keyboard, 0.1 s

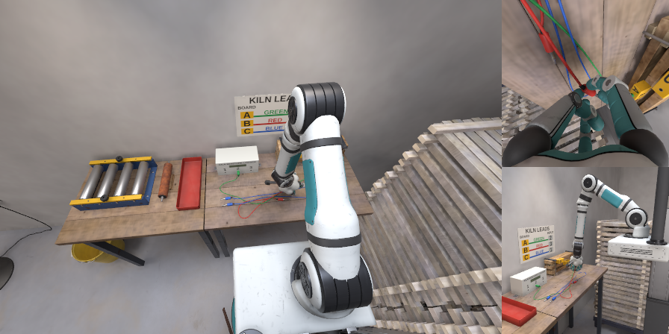R 213 883 525, 34 88 33, 79 -46 40, 44, tips 0 28 100, 14 -3 146, 18 25 147, -18 25 147, -11 -1 144. Base. Camera 974, 0 81 59, 100 0 0

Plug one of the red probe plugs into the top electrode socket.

> d3 r4 w5 q4 j1 x1
